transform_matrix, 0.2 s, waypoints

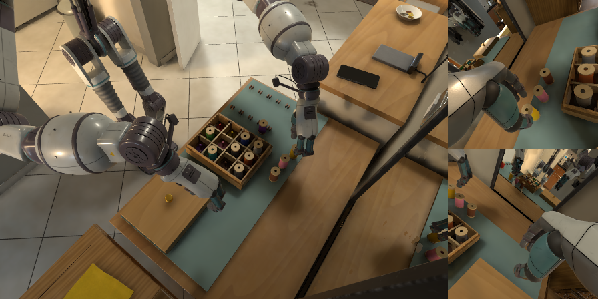R 796 -295 183, -1 0 -100, 98 17 -1, 42, tips 21 27 153, 30 89 154, 6 89 154. L 903 71 96, 0 -1 -100, -71 71 0, 42, tips 22 -27 153, 30 -89 154, 6 -89 155. Camera 1025 -485 899, -32 41 -85, 79 61 -1
right matrix: -0.173 0.985 -0.013 0.796 0.985 0.173 0.002 -0.295 0.004 -0.012 -1.000 0.183; gripper: 0.042; thumb: 0.021 0.027 0.153; index: 0.030 0.089 0.154; middle: 0.006 0.089 0.154
left matrix: -0.708 -0.706 -0.004 0.903 -0.706 0.708 -0.005 0.071 0.007 -0.001 -1.000 0.096; gripper: 0.042; thumb: 0.022 -0.027 0.153; index: 0.030 -0.089 0.154; middle: 0.006 -0.089 0.155

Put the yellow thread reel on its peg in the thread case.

right matrix: -0.173 0.985 -0.013 0.797 0.985 0.173 0.002 -0.295 0.004 -0.013 -1.000 0.182; thumb: 0.022 0.027 0.153; middle: 0.006 0.090 0.154
left matrix: -0.708 -0.706 -0.007 0.904 -0.706 0.708 -0.001 0.071 0.006 0.004 -1.000 0.093; thumb: 0.022 -0.027 0.154; middle: 0.006 -0.088 0.155
